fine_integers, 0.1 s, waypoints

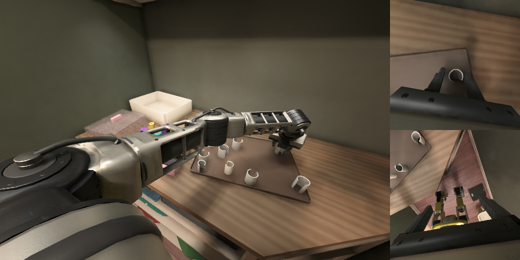R 317 -126 270, 0 0 -100, 0 -100 0, 110. L 695 94 42, 51 5 -86, 10 -99 0, 45. Base. Head 44 34. Camera 104 62 431, 60 58 -56, 70 -72 0
31741,-12596,27004,31416,-6,-9,11000,69510,9396,4239,-29988,-1528,-8283,4545,0,0,0,7706,5914

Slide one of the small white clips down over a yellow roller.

31734,-12526,27009,31417,-2,-8,11000,69730,9385,3829,-29985,-1534,-8304,4545,-2,1,-1,7623,5946
